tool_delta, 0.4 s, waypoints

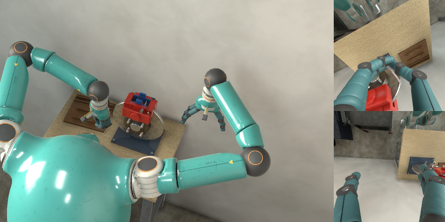R 274 1262 1014, 0 100 0, -98 0 21, 126, tips 0 -75 146, 12 74 147, -12 74 147. L -109 1384 1076, -1 99 17, -68 -13 72, 0, tips 0 8 144, 12 3 142, -12 -12 147. Base. Camera 1612, 8 76 64, 99 -11 0

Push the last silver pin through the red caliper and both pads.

R500500500 L447437457500499505500t500482491i500508495m500526487
